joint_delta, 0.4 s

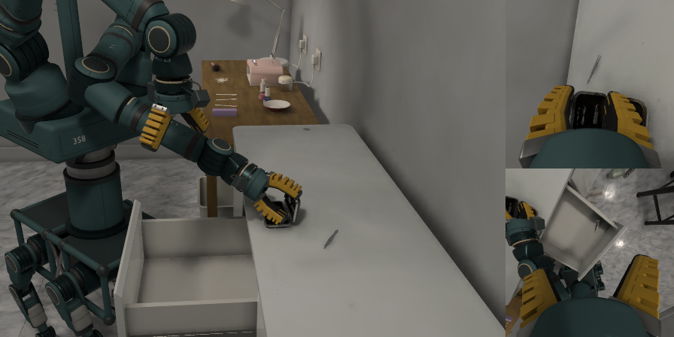R joints -9 37 -7 89 -19 57 15, 600 -172 984, 0 0 -100, 0 -100 0, 87. L joints -59 113 -77 87 3 -11 10, 724 34 803, 89 24 -40, -31 -32 -89, 45. Torso joints 75. Camera 1301 -801 1363, -57 70 -42, 77 64 2

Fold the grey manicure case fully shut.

R501502500497500501499500 L488549485489775512253498
